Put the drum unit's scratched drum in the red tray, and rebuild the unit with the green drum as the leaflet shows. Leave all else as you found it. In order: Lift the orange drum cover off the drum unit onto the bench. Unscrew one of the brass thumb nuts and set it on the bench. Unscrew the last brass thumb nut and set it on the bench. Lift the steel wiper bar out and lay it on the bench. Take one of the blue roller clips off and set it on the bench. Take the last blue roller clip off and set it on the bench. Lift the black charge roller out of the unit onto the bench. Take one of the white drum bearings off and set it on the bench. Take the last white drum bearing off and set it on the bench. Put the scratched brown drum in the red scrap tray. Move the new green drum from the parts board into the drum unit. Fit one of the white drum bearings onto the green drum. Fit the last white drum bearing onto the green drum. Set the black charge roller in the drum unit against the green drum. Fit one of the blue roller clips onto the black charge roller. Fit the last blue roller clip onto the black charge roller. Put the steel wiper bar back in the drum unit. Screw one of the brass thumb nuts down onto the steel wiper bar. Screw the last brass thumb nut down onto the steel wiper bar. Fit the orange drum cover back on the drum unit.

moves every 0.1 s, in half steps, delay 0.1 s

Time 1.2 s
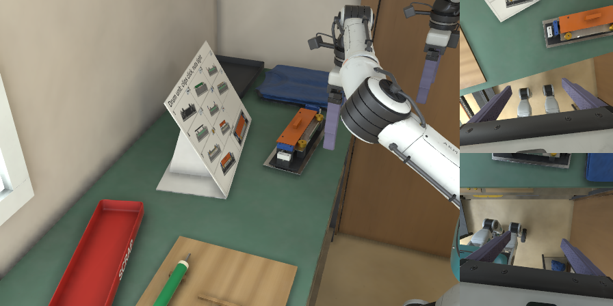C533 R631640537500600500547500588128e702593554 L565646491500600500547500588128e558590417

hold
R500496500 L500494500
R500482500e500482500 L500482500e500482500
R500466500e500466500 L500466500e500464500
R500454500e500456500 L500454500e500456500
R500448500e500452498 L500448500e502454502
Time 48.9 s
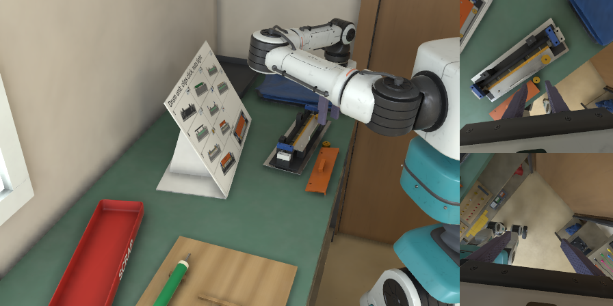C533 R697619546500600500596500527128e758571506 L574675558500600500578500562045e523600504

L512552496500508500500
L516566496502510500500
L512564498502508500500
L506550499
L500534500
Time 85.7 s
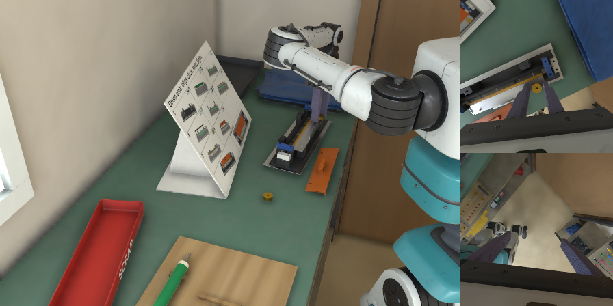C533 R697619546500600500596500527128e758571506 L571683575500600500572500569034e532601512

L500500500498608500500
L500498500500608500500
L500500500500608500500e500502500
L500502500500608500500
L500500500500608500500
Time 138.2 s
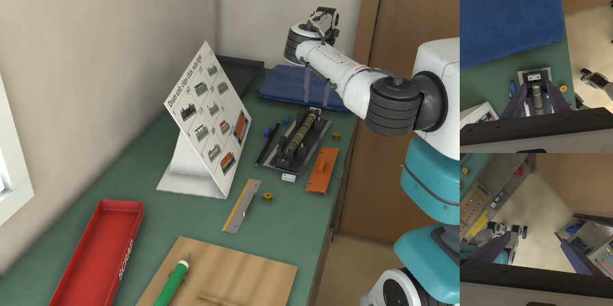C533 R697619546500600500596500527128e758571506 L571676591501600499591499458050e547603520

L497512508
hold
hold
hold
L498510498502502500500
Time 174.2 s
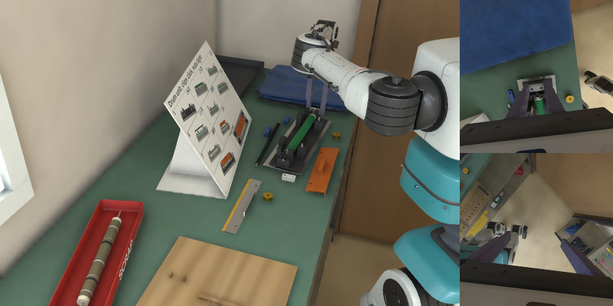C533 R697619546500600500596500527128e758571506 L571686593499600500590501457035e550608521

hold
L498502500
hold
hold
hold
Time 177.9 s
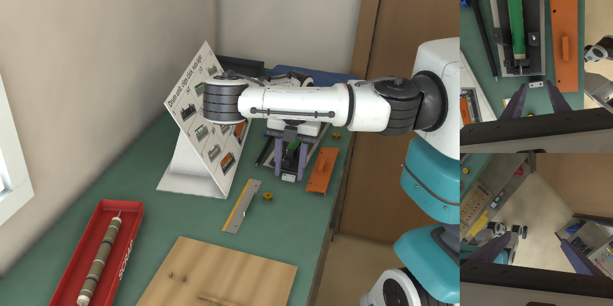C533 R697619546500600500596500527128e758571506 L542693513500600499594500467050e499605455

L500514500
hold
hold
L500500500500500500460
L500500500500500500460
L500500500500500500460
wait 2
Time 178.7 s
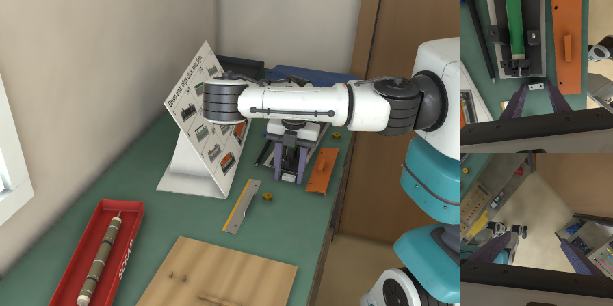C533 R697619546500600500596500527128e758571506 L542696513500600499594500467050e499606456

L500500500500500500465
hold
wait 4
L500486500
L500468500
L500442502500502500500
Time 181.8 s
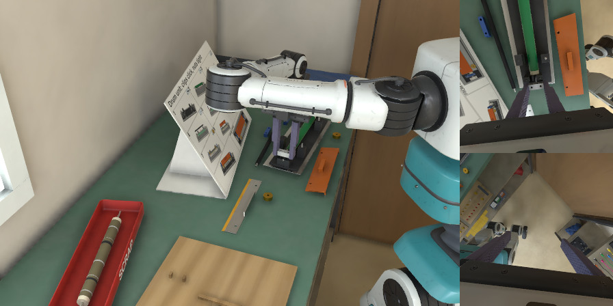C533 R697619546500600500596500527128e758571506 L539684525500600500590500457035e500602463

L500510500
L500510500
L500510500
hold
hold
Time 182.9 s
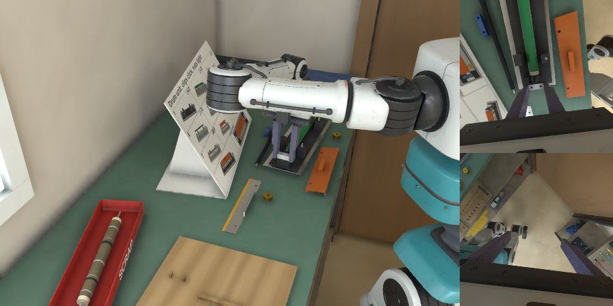C533 R698619546500600500596500527128e758571506 L539686525500600500590500457035e500603463

L500516500
L500510500
L500502500
L500496500
L500494500
hold
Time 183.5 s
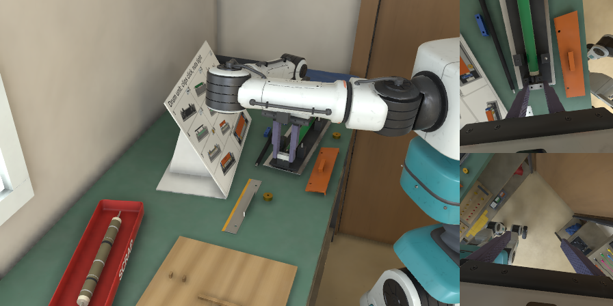C533 R697619546500600500596500527128e758571506 L539686525500600500590500457035e500603463

hold
L500496500500500500515
hold
hold
hold
hold
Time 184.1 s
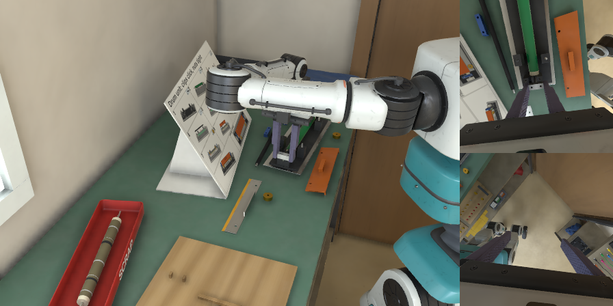C533 R697619546500600500596500527128e758571506 L539686525500600499590500457041e500603463

hold
hold
L500502500
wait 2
L500488500
L500474500
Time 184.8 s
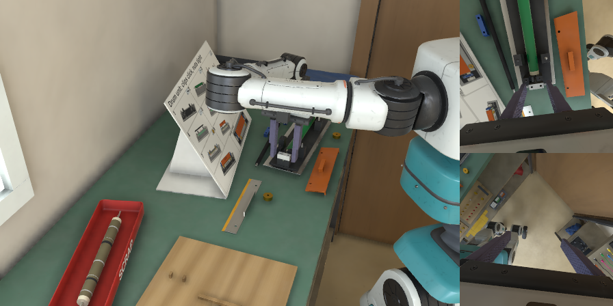C533 R697619546500600500596500527128e758571506 L539686525500600500590500457050e500603463

L501462504
L498460512500500500474
L489468540500498500500
L483480567500496500500e511486549
L480492588500492500500e520484570
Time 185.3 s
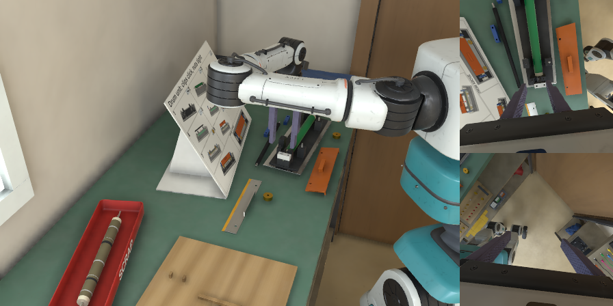C533 R697619546500600500596500527128e758571506 L538677529500600500591500458049e501601465

L476500598500490500500
L476510598500492500500
L478524588502492502500
L484544561502494502500
L491556534502496502500
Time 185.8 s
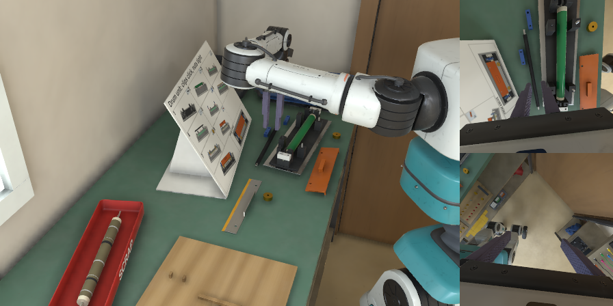C533 R697619546500600500596500527128e758571506 L532680556500600499594500466024e508600484

L496548515
L499530504
L500514500
hold
hold
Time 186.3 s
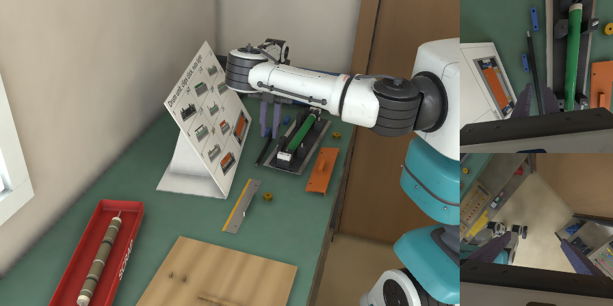C533 R697619546500600500596500527128e758571506 L532689558500600500594500467024e510605488

hold
L500508500
L500518500e501498504
L500528500e503502504
L498528500
L498522498
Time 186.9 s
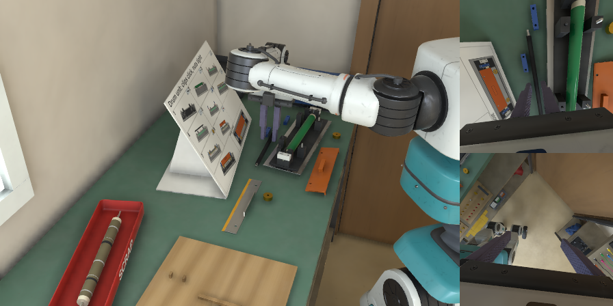C533 R697619546500600500596500527128e758571506 L532692558500600500594500467024e510605489

L500512500
L502506500
hold
hold
L498500500500498500476
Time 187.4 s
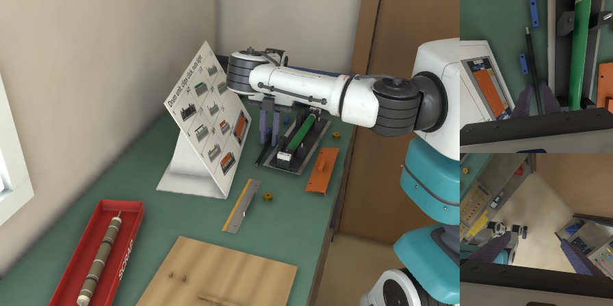C533 R697619546500600500596500527128e758571506 L532695558500600500594500467024e510607489

hold
L500500500
hold
hold
hold
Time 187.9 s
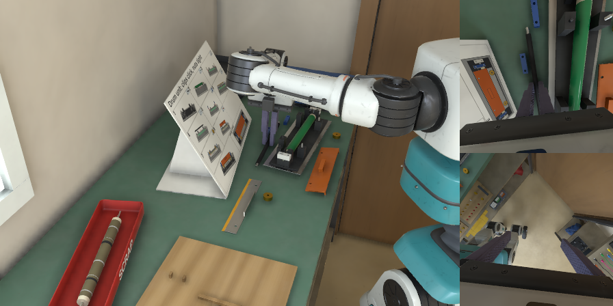C533 R697619546500600500596500527128e758571506 L531695558500600500595500467011e510607489

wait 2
L500488500
L500470500
L502442500500502500500
L508422501500504498500
L529422504500506498500
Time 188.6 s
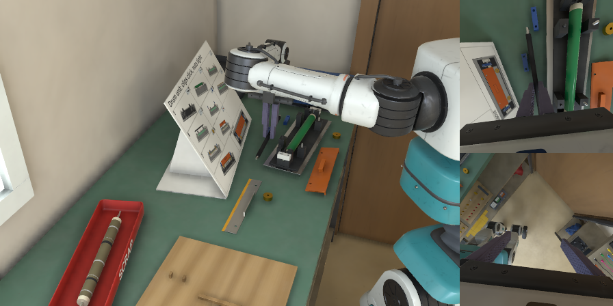C533 R697619546500600500596500527128e758571506 L532686558500600500594500467011e510604488

L553438505498510500500
L576464507498512502500e520476529
L586490510500510500500
L570512508500506500500
L543524504500504498500
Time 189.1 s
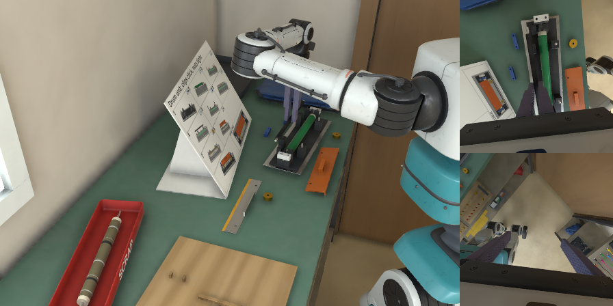C533 R698619546500600500596500527128e758571506 L549676560500600500591500459011e513598493

L518522501
L506516501
L502510500
hold
hold
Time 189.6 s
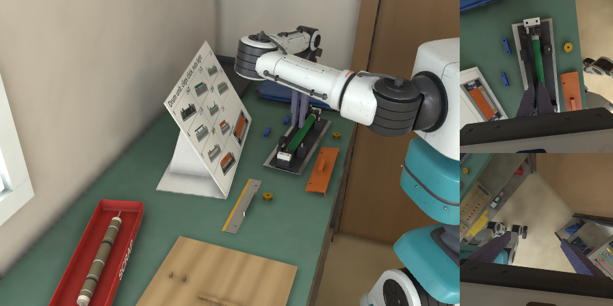C533 R697619546500600500596500527128e758571506 L553680560500600500590500457011e515601496

L498500500
hold
L500500500
hold
L500500500500500502500
L500502500
L500506500
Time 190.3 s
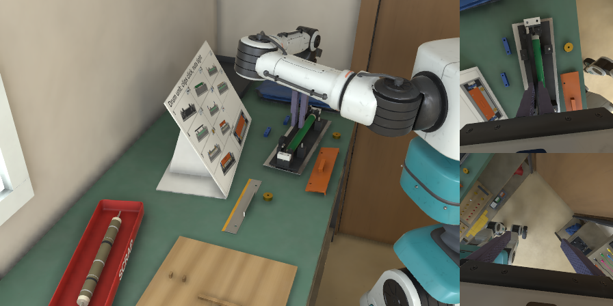C533 R697619546500600500596500527128e758571506 L553681560500600500591500458011e515601496

L500512500
L500514500
L500516500
L498512500
L500508500
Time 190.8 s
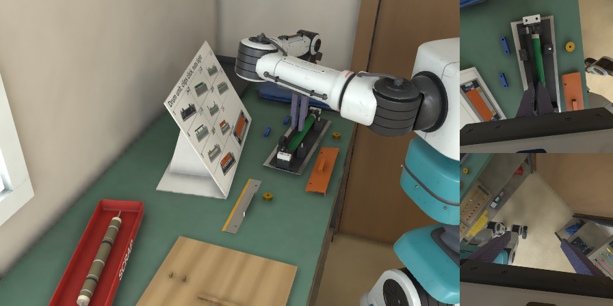C533 R697619546500600500596500527128e758571506 L553684560500600500590500457011e516602497

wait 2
L500502500500500500513
hold
L498500500
hold
L500500500
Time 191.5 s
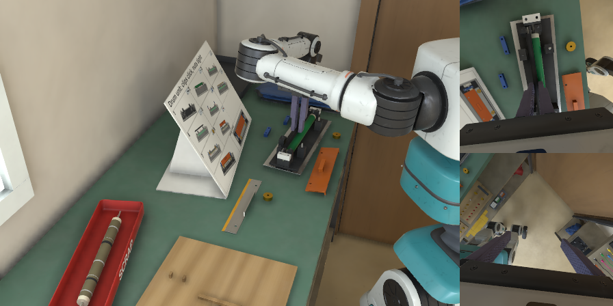C533 R698619546500600500596500527128e758571506 L553685560499600500590501457021e516603497

hold
hold
hold
L500486500
L500472502
L499464510500490500500
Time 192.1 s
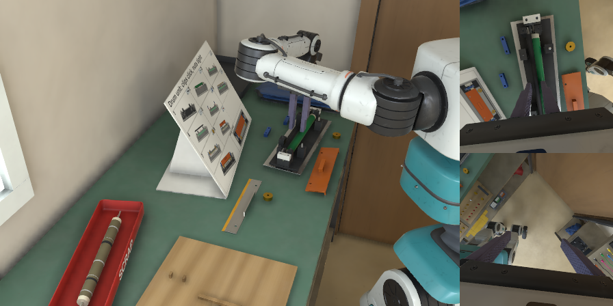C533 R697619546500600500596500527128e758571506 L553683560499600500590501457024e516602497

L497468523500474500536e512482514
L494476545500448500500e524482527
L493486564500426500500
L493496566500414500500
L493500562500412500500
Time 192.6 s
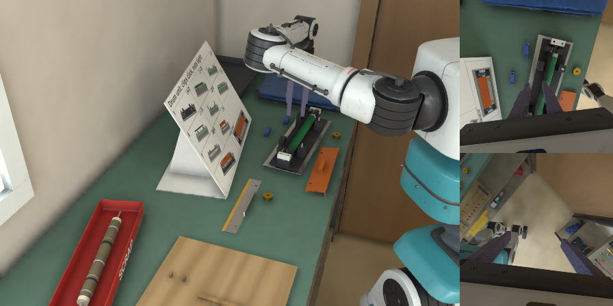C533 R698619546500600500596500527128e758571506 L552676571500600500600500501040e521599502

L492502560502412500500
L495502561502410502500e550506541
L495512561502410502500e556510543
L492522558502414502500e560520542
L492542546502424502500e555528535
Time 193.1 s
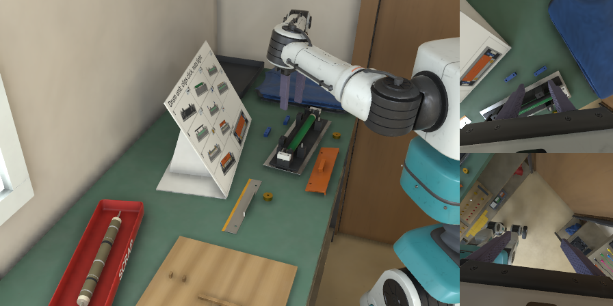C533 R698619546500600500596500527128e758571506 L550678588500600499566501575060e534601514

L496556531502438502500
L498548514502464502500
L499532504
hold
hold
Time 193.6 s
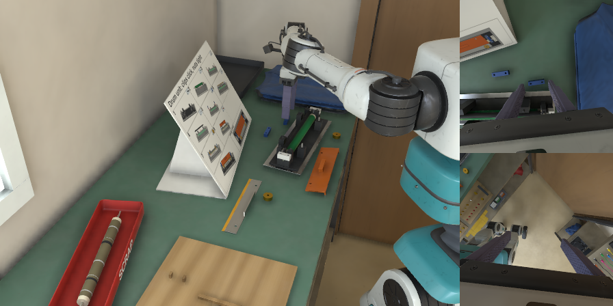C533 R697619546500600500596500527128e758571506 L549689593499600500533501594060e545609519

L498500500500500500500
hold
hold
L500508502
L500518502
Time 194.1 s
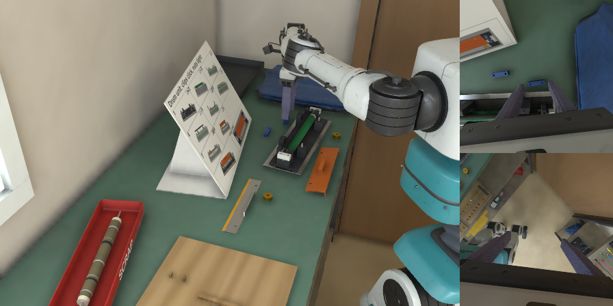C533 R697619546500600500596500527128e758571506 L549689593499600500533501594060e545609519

L502526500
L502530500502502498500
L500522500
L498512500
hold
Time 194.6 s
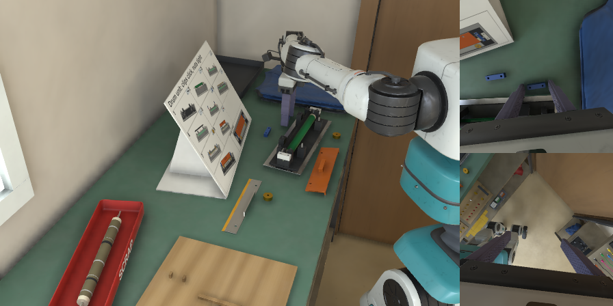C533 R697619546500600500596500527128e758571506 L549695593500600500534500594060e546613519

hold
L500500500500500502460
L500500500500500502460
L500500500500500500460
L500500500500500500460
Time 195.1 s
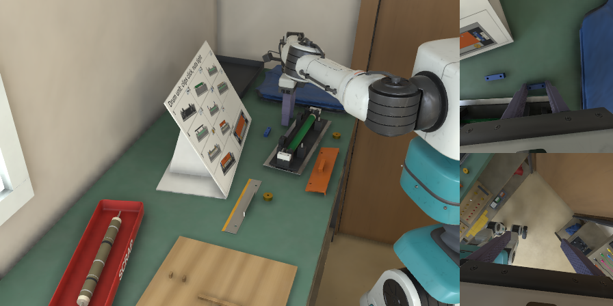C533 R697619546500600500596500527128e758571506 L549695593499600500534500594045e546613519

L500500500500500500490
L500500500500500500490
L500500500500500500490
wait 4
L500488500
L500472500500502500500
L500448500500516500500
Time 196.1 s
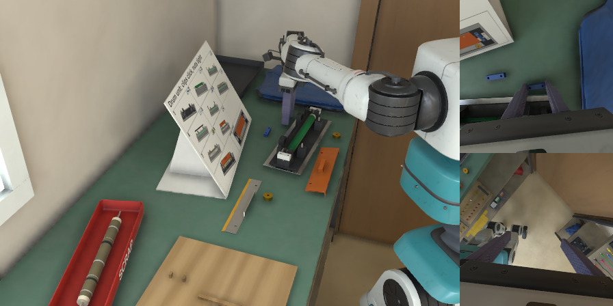C533 R697619546500600500596500527128e758571506 L549694593499600501534500594045e545612519

L502434500500534500500
L508436497498558500500e492462497
L516450496498576500500e498468500
L522462495498584500500e498478498
L527470492500586500500e494484499
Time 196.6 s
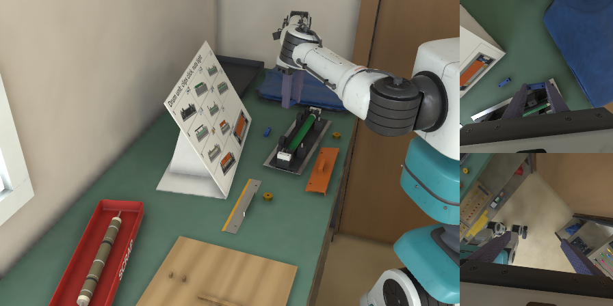C533 R698619546500600500596500527128e758571506 L552679593499600500575500567045e543604518

L533480491500588500500e493488497
L539490488498588500500e500494502
L543498490498586500500e504494501
L547506489500584500500
L543506490500572498500
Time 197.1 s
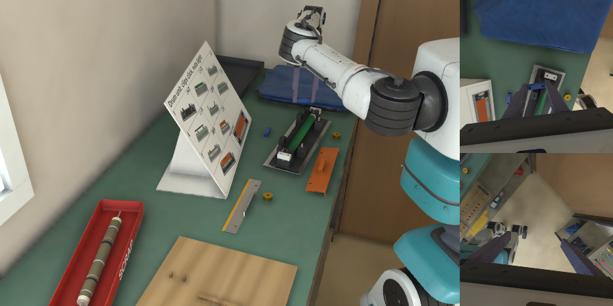C533 R697619546500600500596500527128e758571506 L560675590499600500600501499045e542601518

L535512491498556498500
L522516495500532500500
L508516499
L500510498
L498506500
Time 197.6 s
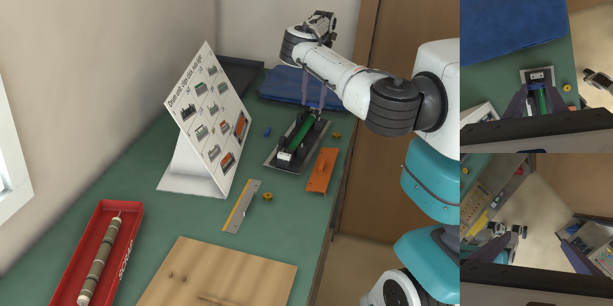C533 R698619546500600500596500527128e758571506 L568678589500600500590500457045e542603518

hold
hold
hold
L502500498500502500500
L502502498
L500506500
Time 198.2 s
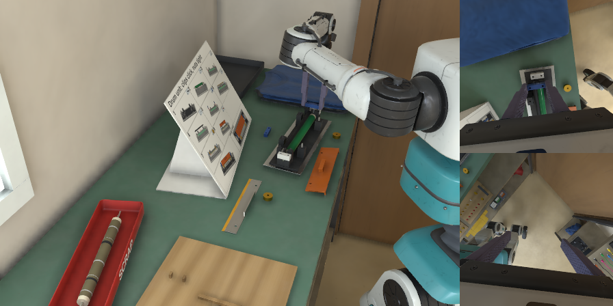C533 R697619546500600500596500527128e758571506 L568679588500600500590500457045e542603518

L498510500
L500510500
L500508500
hold
hold
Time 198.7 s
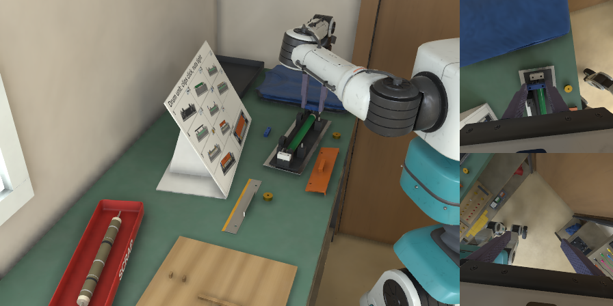C533 R697619546500600500596500527128e758571506 L568681588500600500590500457045e542604518

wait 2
L500508500
L500514500
L500520500498500500500
L500524500
L500524500
hold
L500516500
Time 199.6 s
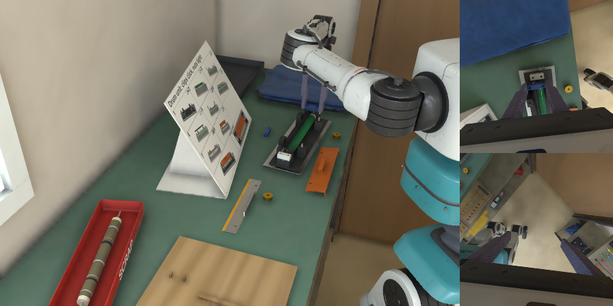C533 R698619545500600501596500527128e758571506 L568681588500600501590500457045e543605518

L500510500
L500502500
L500496500
L500494500
hold
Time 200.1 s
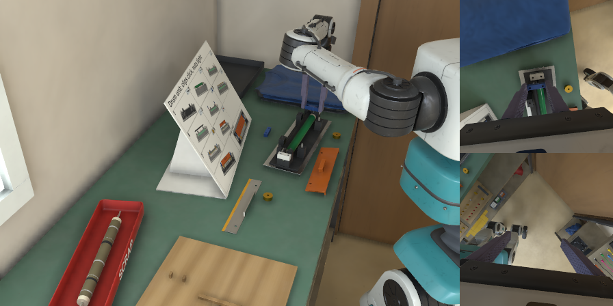C533 R697619546500600500596500527128e758571506 L568681588500600500590500457045e542605518

hold
L500496500500500500515
hold
hold
hold
hold
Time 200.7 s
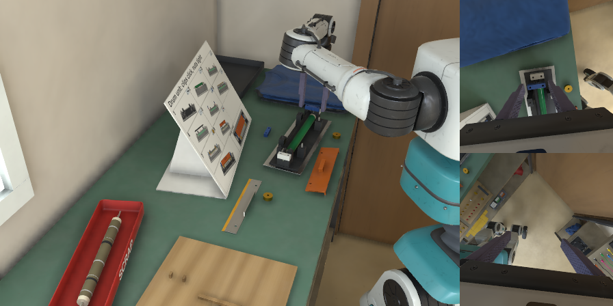C533 R698619546500600500596500527128e758571506 L568681589500600500590500457060e542604518

hold
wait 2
L500490500500498500500
L496478499500494500500e498484500
L479474491500478500500e483480492
L457478482500458500500e462482477
